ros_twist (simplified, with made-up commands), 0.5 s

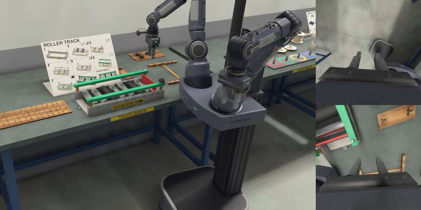R 220 -448 168, 0 1 -100, -3 -100 -1, 44. L 267 447 332, 0 -1 -100, 34 -94 0, 43. Base. Camera 1012 1426 981, -36 -79 -49, -92 38 6

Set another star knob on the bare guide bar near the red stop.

right_twist: {linear: {x: -0.076, y: -0.218, z: -0.037}, angular: {x: 0.00, y: 0.00, z: 0.04}}
right_gripper: {position: 0.043}
left_twist: {linear: {x: 0.000, y: -0.001, z: 0.000}, angular: {x: 0.00, y: 0.00, z: 0.00}}
left_gripper: {position: 0.043}
cmd_vel: {linear: {x: 0.000, y: 0.000}, angular: {z: 0.000}}
